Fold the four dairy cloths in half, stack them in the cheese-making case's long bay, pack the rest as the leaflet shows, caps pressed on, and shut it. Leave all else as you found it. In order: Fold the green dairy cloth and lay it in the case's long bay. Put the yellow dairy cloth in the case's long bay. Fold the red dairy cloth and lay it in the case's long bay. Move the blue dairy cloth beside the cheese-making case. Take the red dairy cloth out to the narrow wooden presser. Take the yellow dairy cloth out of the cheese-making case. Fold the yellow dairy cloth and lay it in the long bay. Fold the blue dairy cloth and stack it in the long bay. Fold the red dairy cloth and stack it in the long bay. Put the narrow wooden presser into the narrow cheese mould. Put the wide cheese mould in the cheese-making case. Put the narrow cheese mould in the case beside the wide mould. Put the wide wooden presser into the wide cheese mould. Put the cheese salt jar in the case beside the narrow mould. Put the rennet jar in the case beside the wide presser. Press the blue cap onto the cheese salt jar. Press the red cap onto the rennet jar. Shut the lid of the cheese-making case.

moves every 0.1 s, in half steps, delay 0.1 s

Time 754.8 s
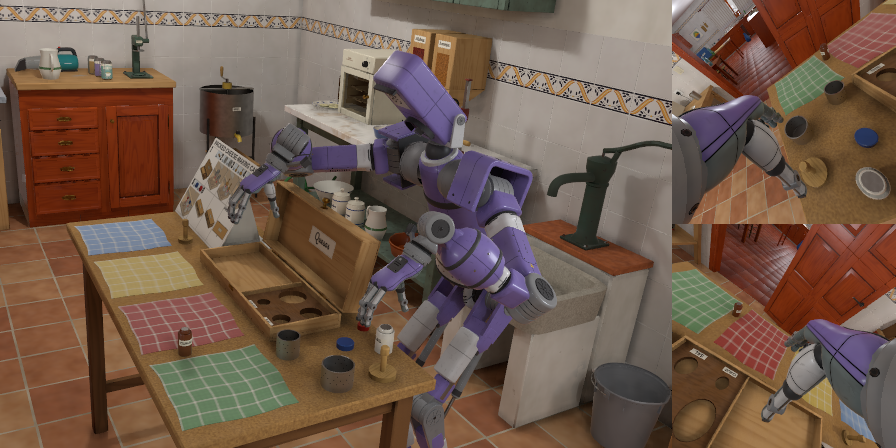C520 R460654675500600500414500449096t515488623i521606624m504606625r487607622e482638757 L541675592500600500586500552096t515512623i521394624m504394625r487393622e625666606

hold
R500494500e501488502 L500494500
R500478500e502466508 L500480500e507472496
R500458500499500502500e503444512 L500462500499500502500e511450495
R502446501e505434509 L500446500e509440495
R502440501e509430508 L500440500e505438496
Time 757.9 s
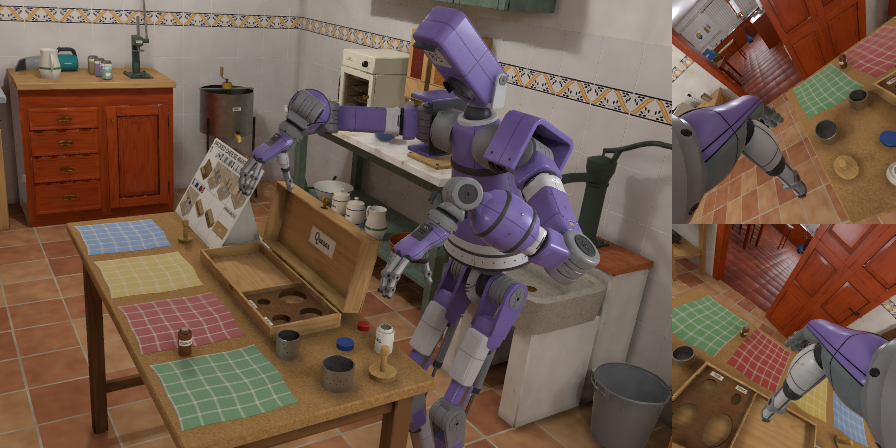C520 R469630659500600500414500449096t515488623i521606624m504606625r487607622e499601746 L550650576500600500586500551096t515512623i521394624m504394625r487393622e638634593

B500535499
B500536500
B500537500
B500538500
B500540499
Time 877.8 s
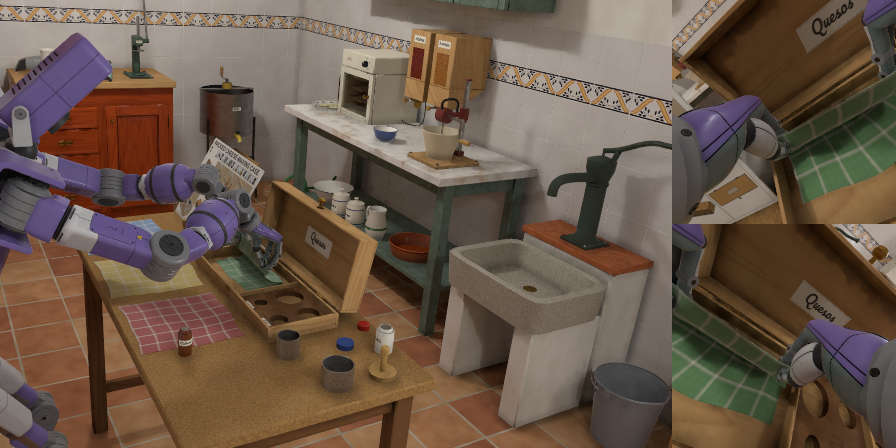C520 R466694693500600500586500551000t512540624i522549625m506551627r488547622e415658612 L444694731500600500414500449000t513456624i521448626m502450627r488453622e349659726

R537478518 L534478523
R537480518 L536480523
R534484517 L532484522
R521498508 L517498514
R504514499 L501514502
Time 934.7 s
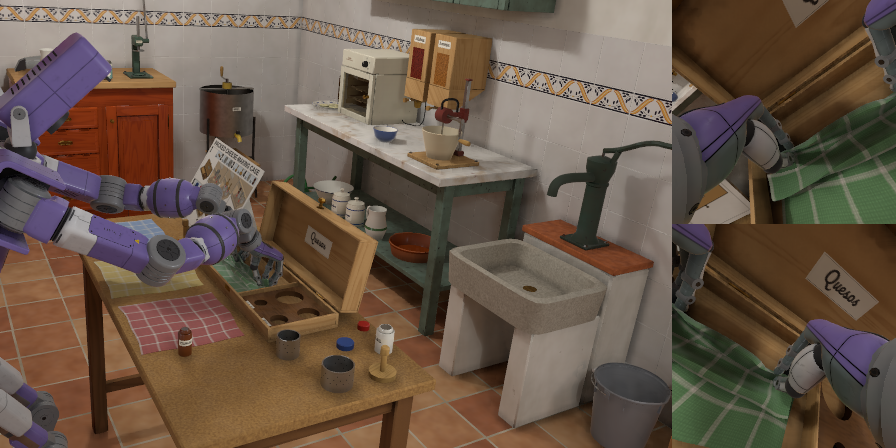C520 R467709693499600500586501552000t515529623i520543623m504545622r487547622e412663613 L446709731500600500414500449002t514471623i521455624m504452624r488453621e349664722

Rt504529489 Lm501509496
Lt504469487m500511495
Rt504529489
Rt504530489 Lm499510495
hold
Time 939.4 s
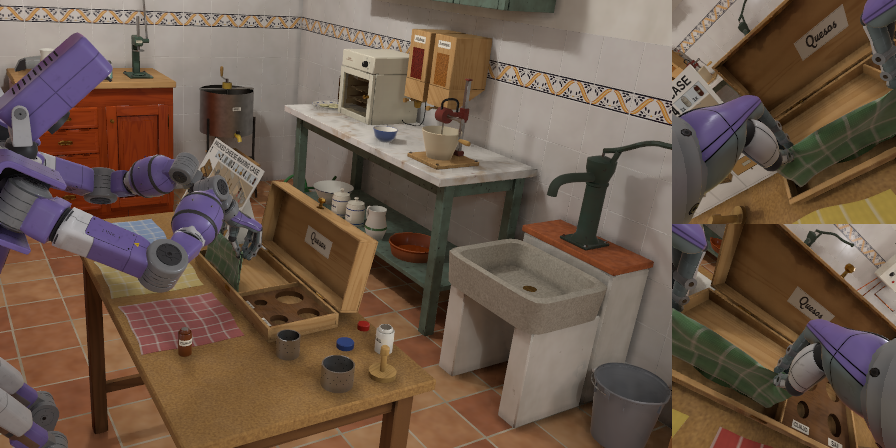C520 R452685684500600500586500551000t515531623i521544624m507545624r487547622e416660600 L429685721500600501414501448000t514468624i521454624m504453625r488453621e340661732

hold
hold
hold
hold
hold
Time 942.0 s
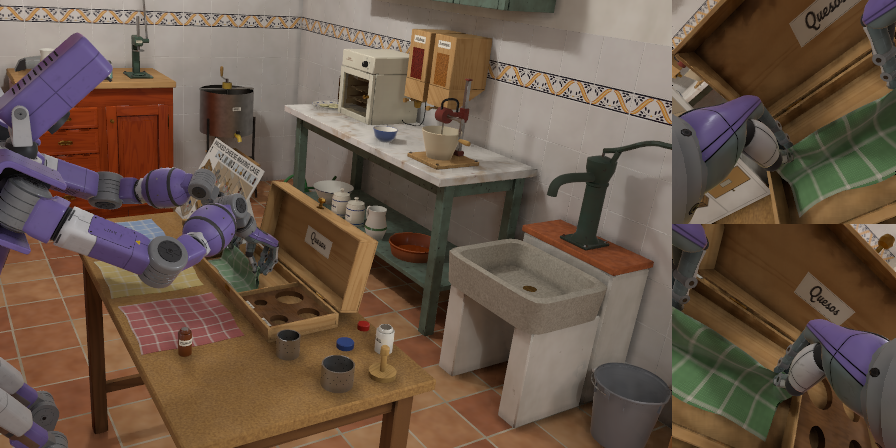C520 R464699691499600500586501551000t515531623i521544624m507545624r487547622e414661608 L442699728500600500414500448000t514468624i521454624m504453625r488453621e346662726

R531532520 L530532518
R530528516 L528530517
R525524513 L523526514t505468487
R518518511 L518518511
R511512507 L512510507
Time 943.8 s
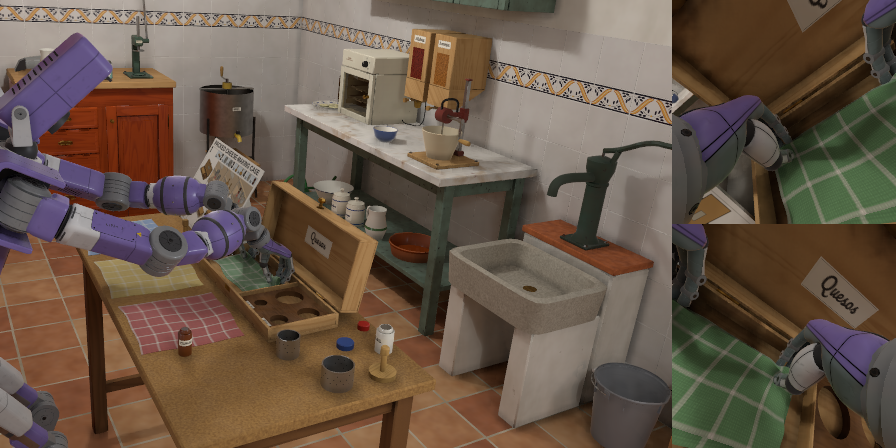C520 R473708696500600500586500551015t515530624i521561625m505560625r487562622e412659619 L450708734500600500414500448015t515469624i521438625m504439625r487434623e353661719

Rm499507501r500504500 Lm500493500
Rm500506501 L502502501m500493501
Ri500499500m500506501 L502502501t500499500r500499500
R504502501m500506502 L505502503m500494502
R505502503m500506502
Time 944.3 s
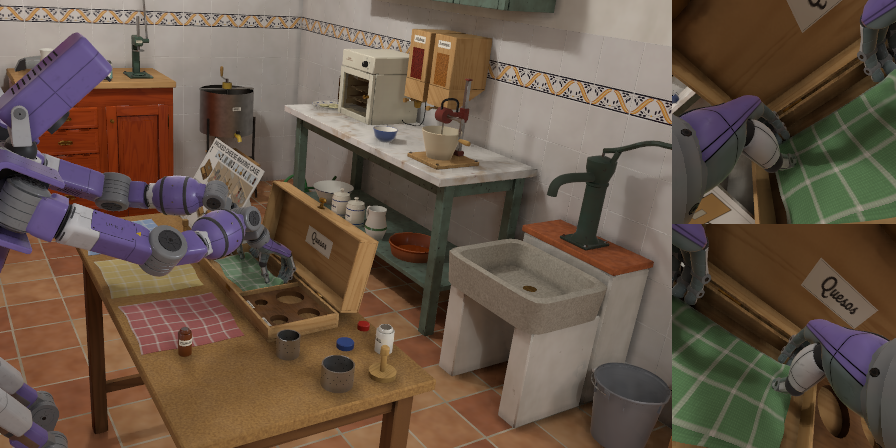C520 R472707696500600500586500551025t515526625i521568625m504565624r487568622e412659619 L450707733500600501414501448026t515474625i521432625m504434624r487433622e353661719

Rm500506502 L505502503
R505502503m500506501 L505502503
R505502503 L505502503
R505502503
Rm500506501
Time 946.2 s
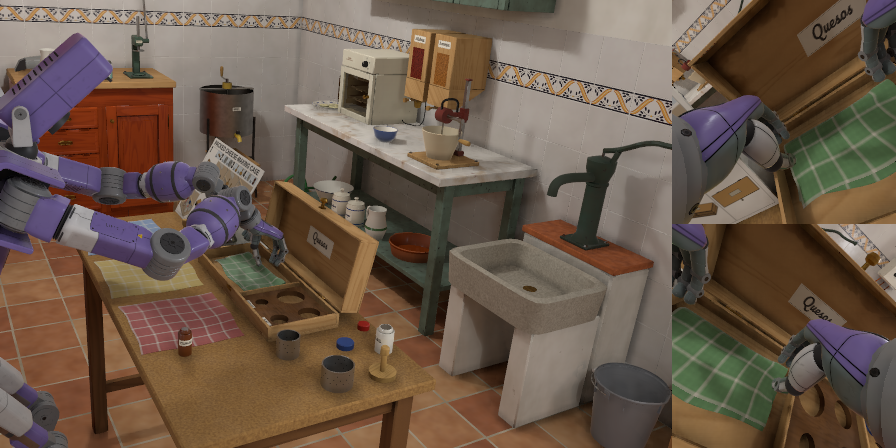C520 R465692691501600500586499551027t515526625i521567625m504569626r487568622e416657611 L442692729501600501414501448026t515473625i521432625m504432626r487432622e348659726

R460482477 L462482476
R470486482 L470488482
R480492487 L480492487
hold
R498498499 L498498499
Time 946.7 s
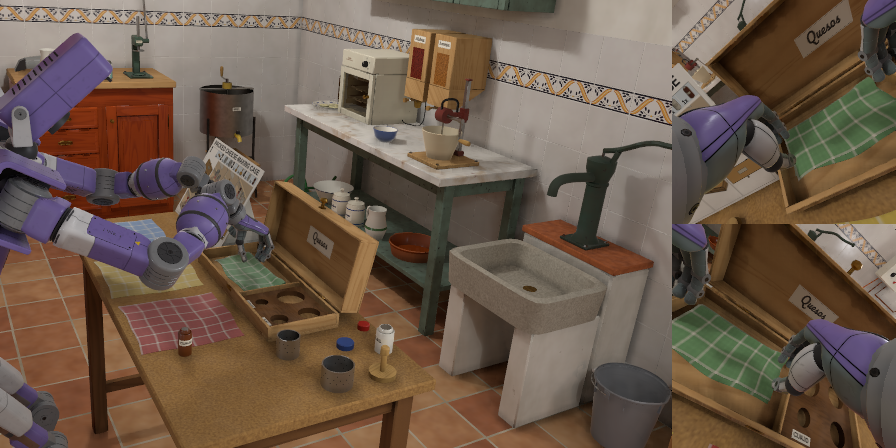C520 R456688686501600500586500551026t515526625i521567625m504567625r487568622e416660603 L434688724501600501414501448026t515474625i521432625m504432626r487432622e342661730

hold
R500500500
R498502501t500498500i500502500m500502500r500502500 L498500501t500503500i500498500m500498500r500498500
R482502503500502500500t500492500i500508500m500508500r500508500 L482502503t500508500i500492500m500492500r500492500
R461504508t500491500i500509500m500509500r500509500 L463504509500502500500t500509500i500491500m500491500r500491500
R435506513501502502500i500507500 L438506514e445508533
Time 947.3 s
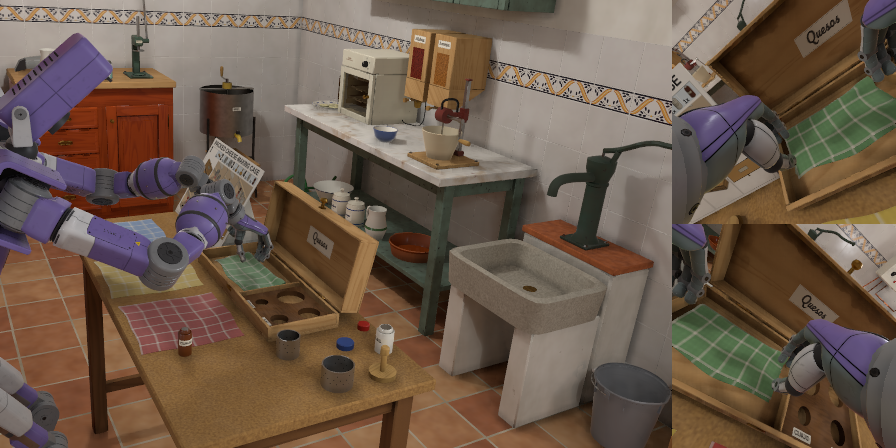C520 R455688686500600500586500551031t515524625i521569625m504570625r487570622e416660603 L433688724500600501414500448031t515476625i521430626m504430626r487429622e341661731

R417508516499502502500 L422510517499504502500
R403510518499502502500e488518516 L408512521
R401510519498504501500e485518521 L404510522499504502500
R401512517499504502500e481520528 L402510523499504502500
R401514519499502502500 L404514522499504502500
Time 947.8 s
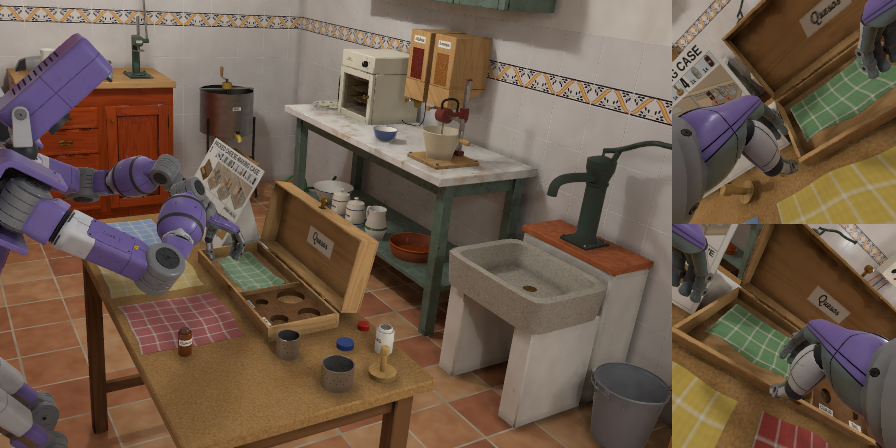C520 R434690690499600500587501549044t515517625i521576625m504577625r487577622e413665606 L412690729500600500413500451044t515483625i521423626m504423626r487423622e322664740

R417530516499502502500 L420530520
R438548514499502502500 L442548517499502502500
R465564510 L466564512
R488568508 L488566508
R497558503 L497558505
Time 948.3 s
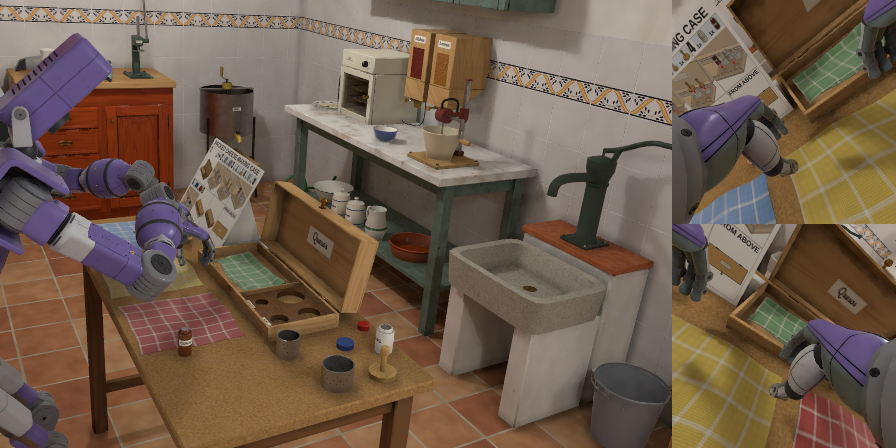C520 R415700695498600499588502547044t515517625i521576625m504577625r487577622e406673612 L394700734498600500412498453045t515483625i521423626m504423626r487423622e301664744

R499538502 L499540502
R501518502 L498518501
R500506500 L498506501
hold
hold
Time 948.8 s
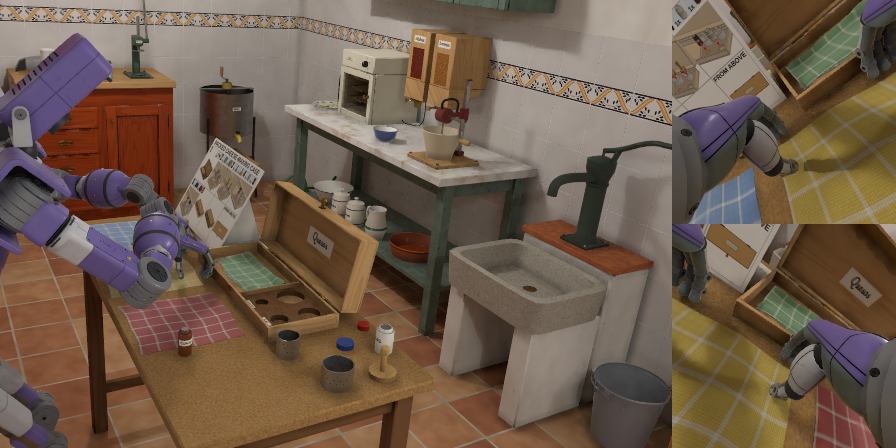C520 R414709695498600499588503547044t515517625i521576625m504577625r487577622e404676611 L393709734498600499412498453045t515483625i521423626m504423626r487423622e299667742

R500502500 L502502499
R500506500 L502504499
R500510500 L500508500
R500510500 L500510500
R500510500e502498499 L500512500
R500510500 L500512500
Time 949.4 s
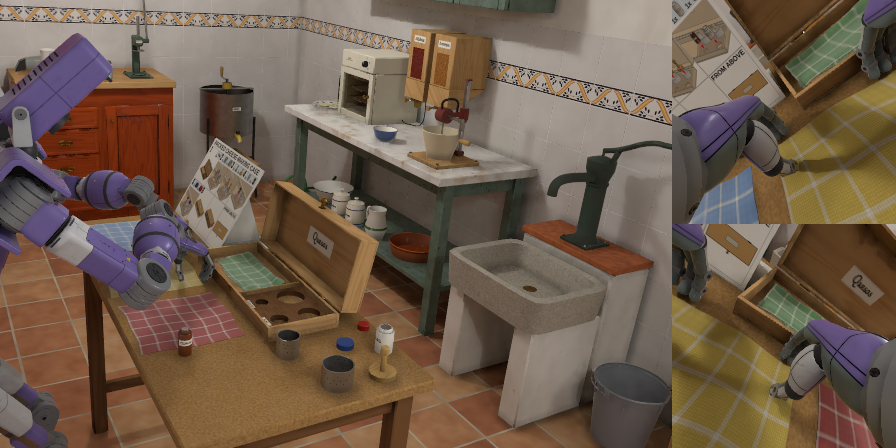C520 R414710695498600499588503547044t515517625i521576625m504577625r487577622e403677610 L393710734498600500412498453045t515483625i521423626m504423626r487423622e299668742

R500508500 L500510500
R500510500
R500510500498500501500i500501500m500501500
L498508501499500502500
Rt500500499 Li501500500m500499500
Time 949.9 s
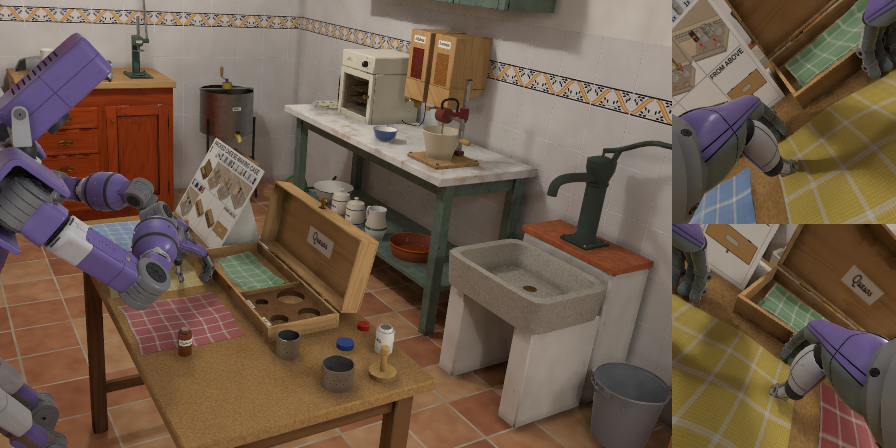C520 R414711695499600500588502547044t515517625i521576625m504576625r487577622e404677610 L394711735499600500412499453044t515483625i521423625m504424625r487423622e299668742

Ri500502500
Rm500502501
R500510500495500506500i500502501 L499508498497500505500
R502510499494500508500 L499510498495500510500
R502512499493498511500 L499510498495500510500
R502514499493498511500 L499512498495500510500
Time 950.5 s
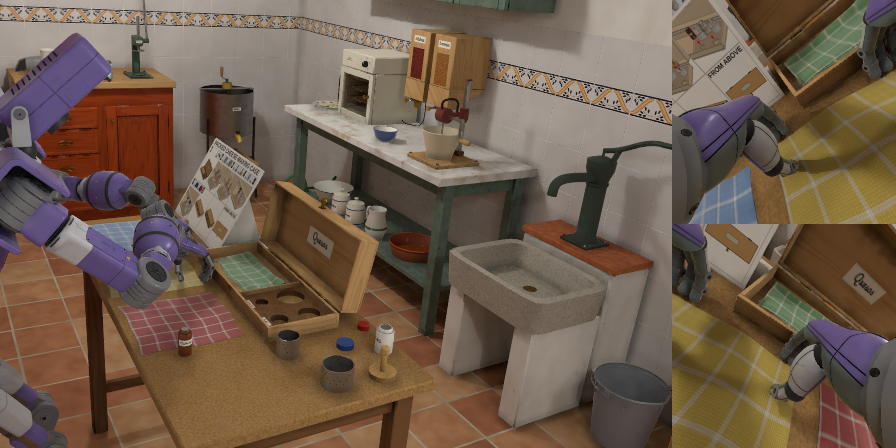C520 R414711695496600498588504547044t515517624i521576625m504576625r487577622e404676611 L393711735496600498412495453045t515483625i521423625m504423625r487423622e300668742

R502516501495500510500i500502500m501502500
L499514498498500507500
hold
Ri500501500 L499514498497500505500i500502501m501501500
R504516499495498506500
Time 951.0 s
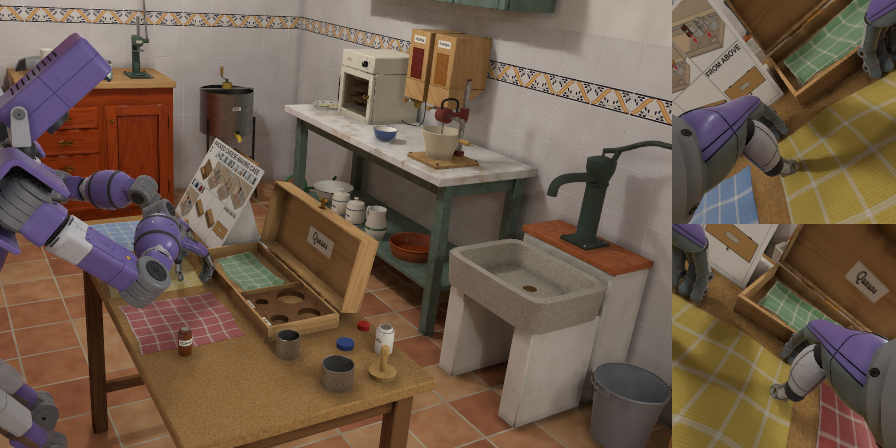C520 R414711695495600497588506547045t515517624i521577625m504577626r487577622e404676611 L393711735494600497412493452045t515483625i521422625m504423625r487423622e302668742

R502516499497498503500 L498514499500500500500
R502514499500498500500 L497514497501502498500
R502512499499498498500i500501500 L495512497503502497500i500501500m499500500
R500510500501500498500m501502500 L497510497503500497500
R500510500500500500500 L498510499501500498500
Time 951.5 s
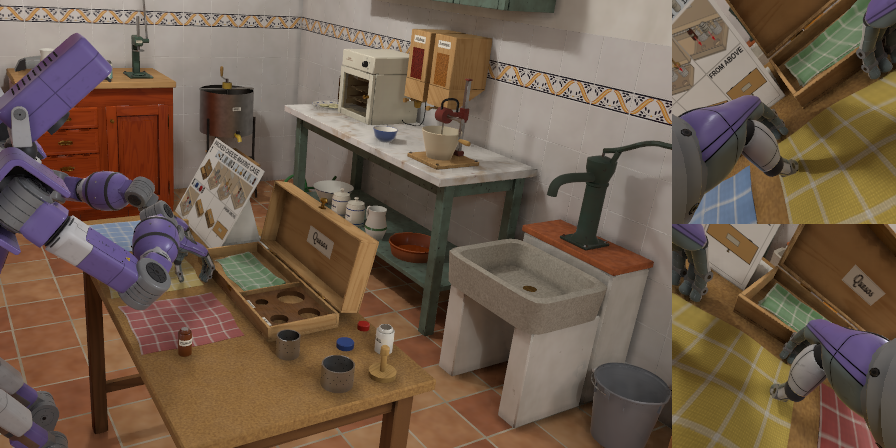C520 R414711695499600499588502547044t515517624i521576625m504576625r487577622e404677610 L393711734498600499412498452045t515483625i521423626m504423625r487423622e300668742

Rt500500501
Ri500502501
Rm500502501 Li501502499
Rt500502500i500499500m500499500r500497500 Lt500497500i501505499m500503500r500503500
Rt500505500i500495500m499496500r500495500 Lt500495500i500506500m500505500r500505500
Rm499495500r500495500
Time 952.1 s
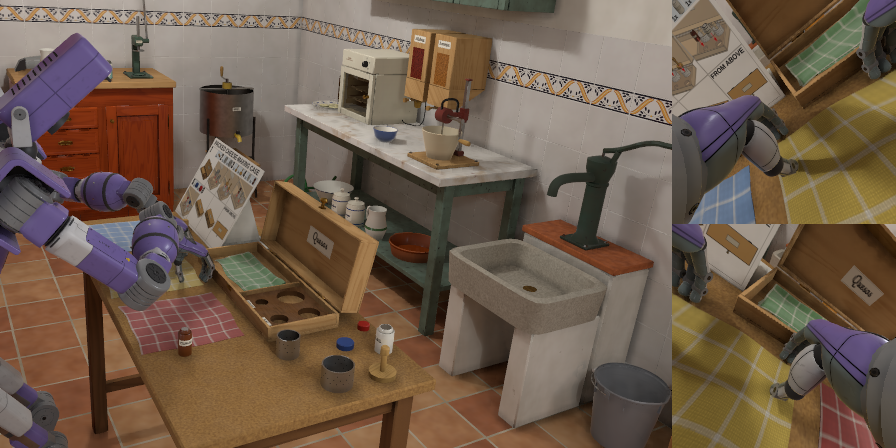C520 R414711695499600500588501547044t515517625i521576625m505577625r487577622e403677610 L393711734499600500412499452043t515482624i521424625m504423625r487423622e299668742

Rt500506500r500495500 Lt500495500i500504500m500505500r500505500
Rt500506500i500494500m500495500r500495500 Lt500494500i500505500m500505500r500505500
Rt500506500m500495500r500495500 Lt500494500i500506500m500505500r500505500
Rt500507499m500495500r500495500 Lm500505500r500505500
Rt500507499i500493499m500495500r500495500 Lt500493499i500507499m500505500r500505500
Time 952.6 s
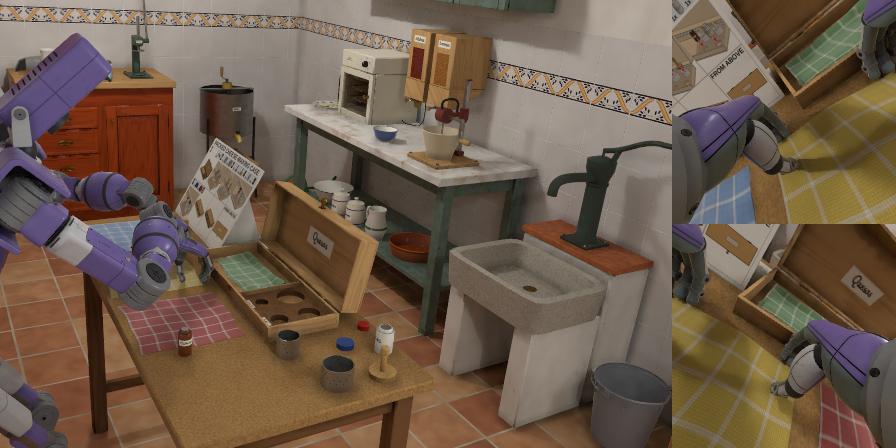C520 R414711695499600500588501547036t515521625i521575626m504570625r487568622e403677610 L393711734499600500412499452035t515480625i521428626m504431625r487431622e299668742

Rt500508499i500493499m500495500r500495500 Lt500493499i500508499m500505500r500505500
Rm500495500r500494500 Lm500505500r500505500
Rt500504500m500495500r500494500 Lt500495500m500505500r500505500
Rt500504500m500495500r500494500 Lt500496500i500508499m500505500r500505500
Rt500504500m500495500r500494500 Lt500496500m500505500r500505500
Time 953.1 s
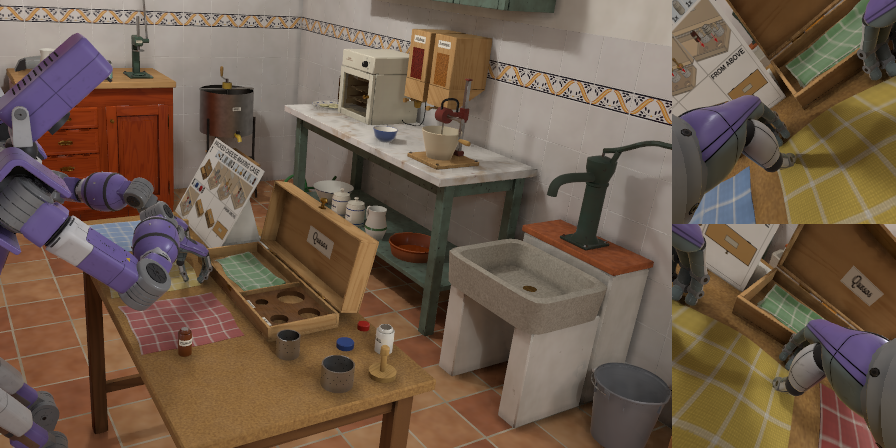C520 R415711696499600500588501547025t515528624i521573626m504562625r487560622e403677610 L394711735500600500412500452022t515472624i521430626m504438625r487439622e299668742

Rt500505500i500498500m500495500r500494500 Lt500496500i500509499m500505500r500505500
Rt500506500m500495500r500494500 Lt500496500m500506500r500505500
Rt500507500m500495500r500494500 Lt500496500i499510499m500506500r500506500
Rt500505500m500495500r500494500 Lt500495500i499510499m500506500r500506500
Rt500502499m500495500 Lt500495500i499511499m500506500r500506500
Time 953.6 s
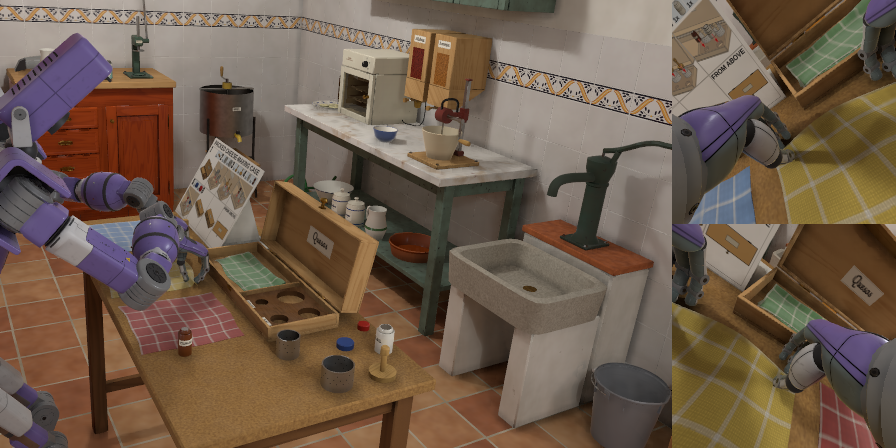C520 R414711695498600500588501547019t515530625i521574626m504555625r487551622e403677610 L394711735500600500412500452012t515466624i522433627m504446626r487446622e299668742

Rm500494500 Lt500495500i500512498m500506499
Rt500506498i500497499m500499499r500504500 Lt500495500i500514498
R499510498t502518495i500491498m500498498r500509500 Lt500494500i500514498
Rt503530489i500484496m501495496 Lt500498499i500509499m501503499
Rt504534485i499479495m501493496 Li500508498
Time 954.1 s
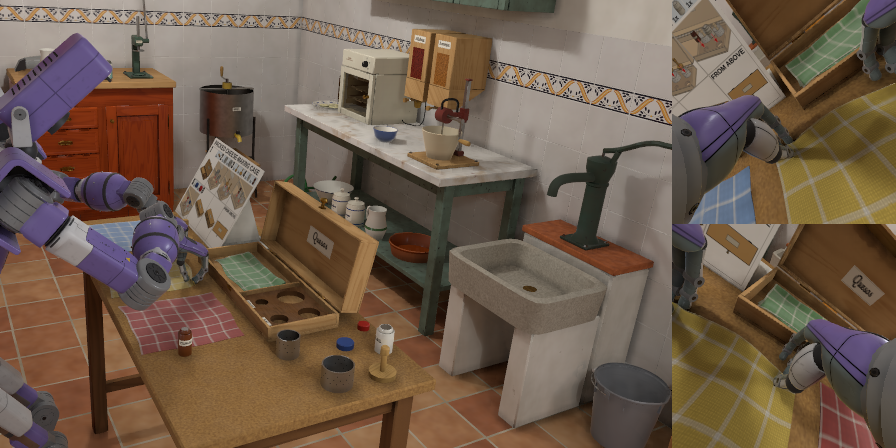C520 R414711695498600500588502547012t515534624i521573625m504549625r487551622e403677610 L393711734500600500412499452000t516462625i521443627m503450626r487452622e299668742

Rt503525488 Lt501483494i499511496m501506497
Rt501519490m501491496 Lt502470488i498516493m501509495
Rt501519490r500499500 Lt504462483i498518491m501512494
Rm500490495
Ri500489496
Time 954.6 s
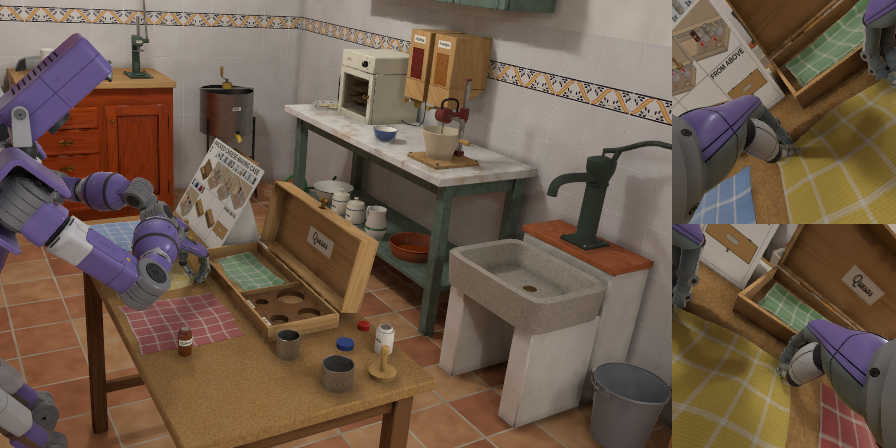C520 R414711695498600499588502547000t519549620i521563624m505551625r487556622e403677610 L393711734499600500412499452000t516461625i521448626m504451626r487452622e299668742

Rt500519489i500488496m501489495r500499500 Lm501512493
Rt501520489r500498500
hold
Lt504466483
Rm498492496
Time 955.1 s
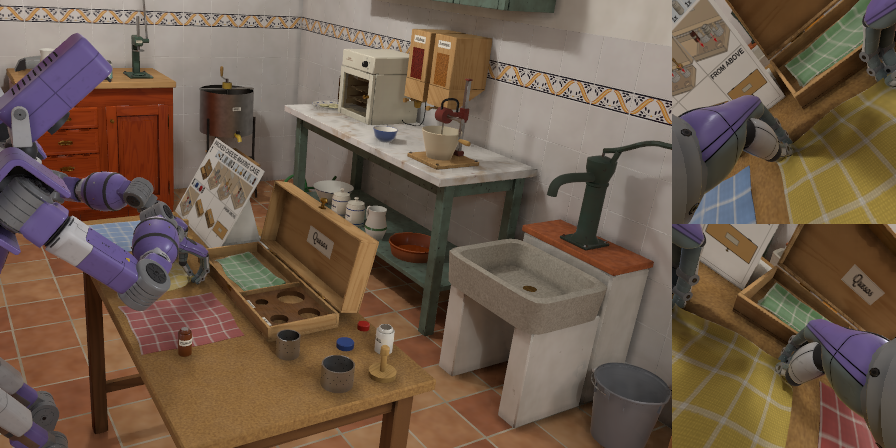C520 R414711695498600499588502547000t521549620i521564624m507548624r487553622e403677610 L393711734499600500412499453000t515459625i520447626m503451626r487452622e299668742

hold
hold
Ri499487496
Rm501495497
Ri500486496
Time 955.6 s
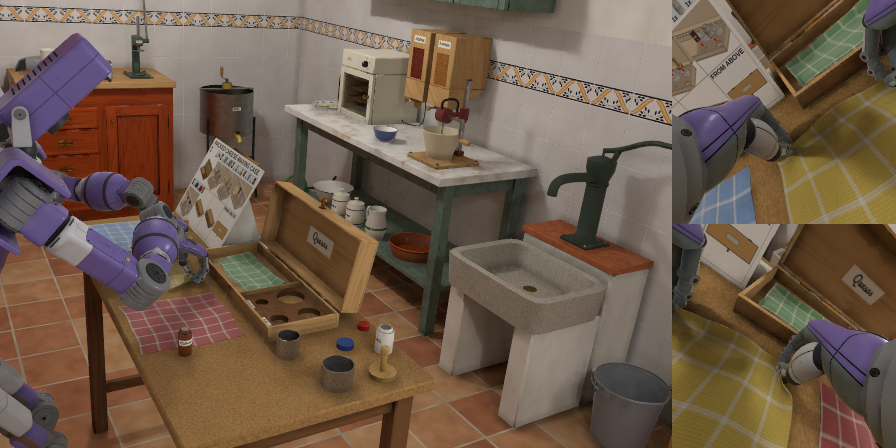C520 R414711695498600500588502547000t520550620i520564624m504544623r487553622e403677610 L393711734499600500412499453000t515459625i520447626m503451626r487452622e299668742

hold
hold
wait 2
R498500501 L498502501
R498490501 L498494499e502490506
R498478501 L498480499
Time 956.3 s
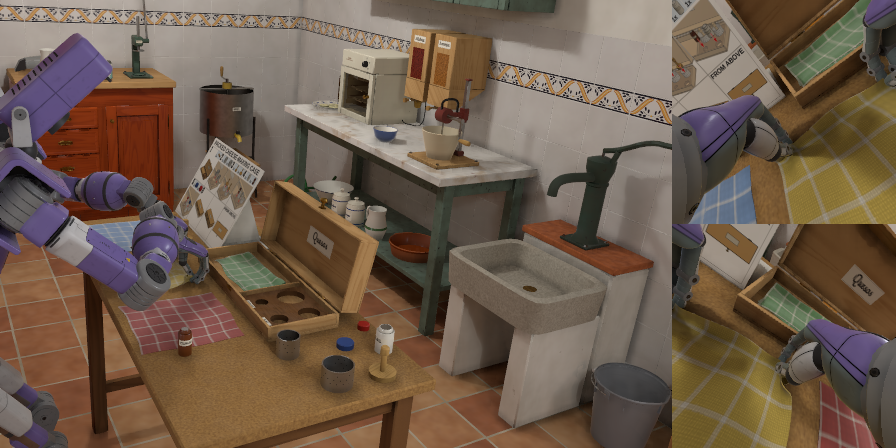C520 R414711695498600499588502547000t521550620i521564624m505544623r487553622e403677610 L393711734499600499412499453000t515459625i520447626m503451626r487452622e299668742

R498466501 L498468499i499521490
R497462497 L498462499
R495460497 L497460497
R495460497e512482507 L495458497
R495462497 L493462498
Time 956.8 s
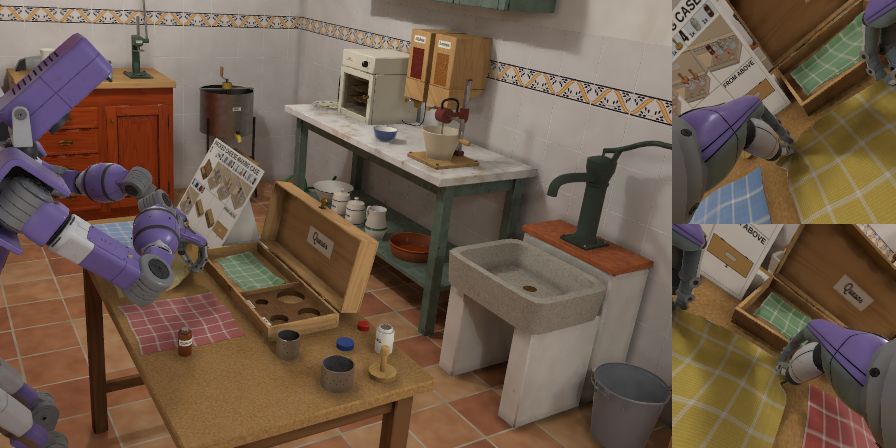C520 R413702695498600499588502547000t521550620i521564624m505544623r487553622e405675611 L392702734499600499412499452000t516459625i523447626m503453625r487452622e299665744

R497466497 L493466498r500501500
R495470497 L497470497
R495478497 L497478497
R498486499 L498486499
R500492500
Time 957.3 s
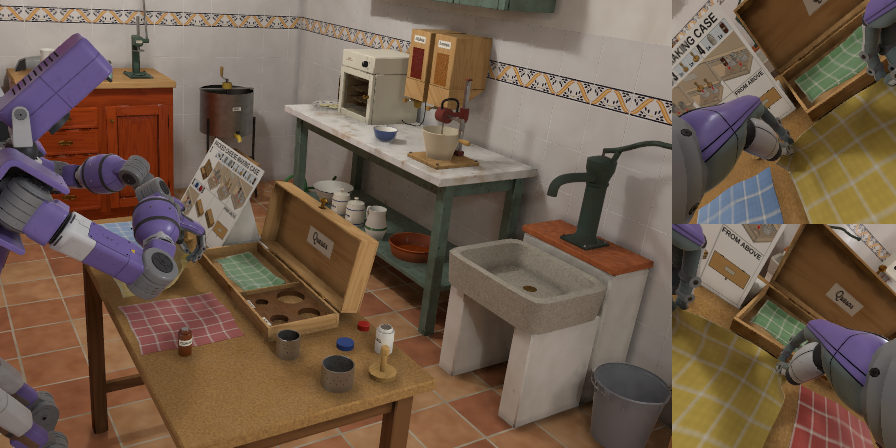C520 R412694694498600499588502547000t521550620i521564624m505544623r487553622e407671613 L391694733499600499412499452000t516459625i523447626m503453625r487453622e300662745

L500498500
hold
hold
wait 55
R499484498501500496500 L501484498501500498500
R499464498504500493500 L501464498504500493500
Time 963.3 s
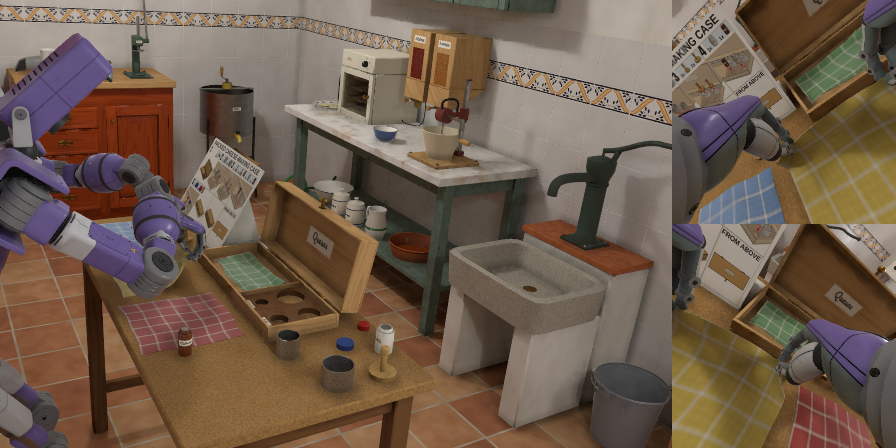C520 R412693694498600499588502547000t521550620i521564624m505544623r487553622e407671613 L391693733498600499412498452000t516458625i523447626m503453625r487453622e300661745

R501442498507500488500 L501442498507500488500
R501426496508500485500 L499426496508500485500
R501416496509500483500e520462511 L499416496509500483500
R501412496509500481500 L503410495511500480500
R507412494509500481500 L507412494511500482500e515476508
